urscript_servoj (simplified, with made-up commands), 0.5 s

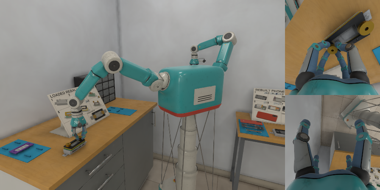R joints -1 147 12 118 -35 71 116, 318 -344 307, 0 0 -100, 0 100 0, 126, tips 0 -73 123, 72 0 123, 0 72 123, -72 0 123. L joints 26 123 -95 87 -32 41 72, 97 749 52, 0 0 -100, -66 75 0, 21, tips 0 17 124, 17 0 124, 0 -18 124, -18 0 124. Torso joints 513. Base. Camera -872 877 536, 84 -47 -26, -49 -87 -2
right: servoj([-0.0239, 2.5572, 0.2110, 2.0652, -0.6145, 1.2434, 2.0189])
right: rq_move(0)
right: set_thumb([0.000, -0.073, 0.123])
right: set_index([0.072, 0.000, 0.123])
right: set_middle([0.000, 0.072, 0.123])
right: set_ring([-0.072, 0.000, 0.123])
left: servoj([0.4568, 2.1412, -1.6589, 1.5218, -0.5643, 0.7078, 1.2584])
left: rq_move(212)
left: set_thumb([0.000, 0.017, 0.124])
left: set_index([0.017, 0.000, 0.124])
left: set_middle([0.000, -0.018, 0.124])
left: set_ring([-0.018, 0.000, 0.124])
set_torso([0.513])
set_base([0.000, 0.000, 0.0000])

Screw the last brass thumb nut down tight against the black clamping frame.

right: servoj([-0.0235, 2.5562, 0.2098, 2.0653, -0.6154, 1.2434, 2.0183])
left: servoj([0.4586, 2.1411, -1.6584, 1.5224, -0.5671, 0.7102, 1.2442])
left: rq_move(247)
left: set_thumb([0.000, -0.003, 0.110])
left: set_index([-0.010, 0.000, 0.104])
left: set_middle([0.000, 0.010, 0.105])
left: set_ring([0.010, 0.000, 0.104])
